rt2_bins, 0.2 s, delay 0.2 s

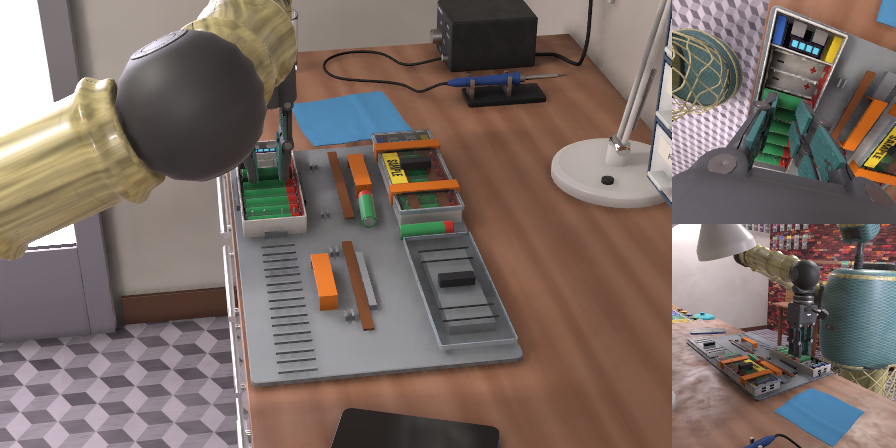R 594 240 54, 0 0 -100, 100 7 1, 26. Camera 618 -1033 713, 4 86 -51, 100 -6 -2

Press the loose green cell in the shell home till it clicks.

0 128 128 124 127 128 127 196
